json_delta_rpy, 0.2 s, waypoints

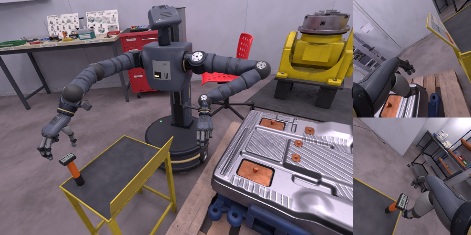R 798 -73 722, 16 -2 -99, 98 -10 16, 78, tips 15 0 124, 23 93 126, 6 93 125, -10 40 66, -22 39 60. L 418 354 571, 32 10 -94, -91 -26 -34, 42, tips 15 -19 125, 23 -75 125, 6 -75 125, -10 -40 66, -21 -39 60. Base. Camera 1072 580 1174, -74 -39 -54, -42 90 -8

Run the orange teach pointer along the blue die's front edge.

{"right": {"position": {"x": 0.3, "y": 0.0, "z": 0.2}}, "left": {"position": {"x": 1.6, "y": -3.8, "z": 0.5}, "rotation": {"roll": -0.1, "pitch": -0.1, "yaw": 0.0}, "grip": 0.44, "thumb": {"thumb_x": 0.0, "thumb_y": 1.6, "thumb_z": 0.0}, "index": {"index_x": 0.0, "index_y": -0.1, "index_z": 0.0}, "middle": {"middle_x": 0.0, "middle_y": 0.4, "middle_z": -0.1}, "ring": {"ring_x": -0.1, "ring_y": -0.6, "ring_z": -1.6}, "little": {"little_x": 0.2, "little_y": 0.0, "little_z": 0.0}}, "base": {"forward": 0.0, "left": 0.1, "turn_left": 0.0}}
